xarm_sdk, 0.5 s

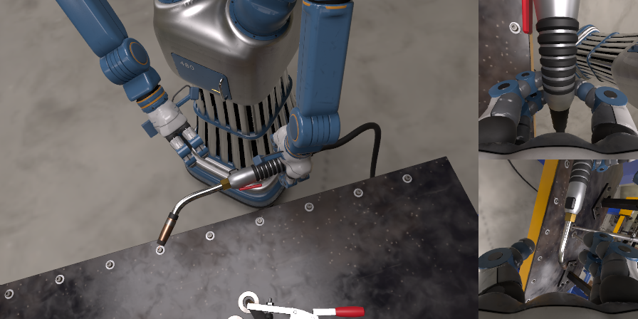R 442 176 190, 24 65 -72, 30 66 69, 62, tips 0 -43 116, 15 42 117, -15 42 117. L 352 356 131, 0 -25 -97, -60 -78 20, 31, tips 0 29 116, 16 -26 117, -14 -23 117. Camera 677 521 976, -31 -28 -91, -50 86 -10
right.set_servo_cartesian([442.5, 175.6, 189.9, 136.1, -2.4, 157.6])
right.set_gripper_position(460)
right.move_thumb(0.0, -43.1, 115.8)
right.move_index(15.3, 41.5, 117.2)
right.move_middle(-15.3, 41.5, 117.2)
left.set_servo_cartesian([352.3, 356.3, 131.4, 168.5, -8.5, -35.8])
left.set_gripper_position(230)
left.move_thumb(0.0, 29.1, 115.6)
left.move_index(15.9, -25.8, 116.6)
left.move_middle(-14.5, -23.2, 116.5)

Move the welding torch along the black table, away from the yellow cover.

right.set_servo_cartesian([441.9, 196.0, 178.2, 127.5, -4.8, 154.0])
right.set_gripper_position(463)
left.set_servo_cartesian([417.7, 293.9, 137.6, 164.0, -9.2, -34.9])
left.set_gripper_position(119)
left.move_thumb(0.0, 13.5, 107.8)
left.move_index(15.2, -13.9, 111.4)
left.move_middle(-15.0, -10.8, 110.3)
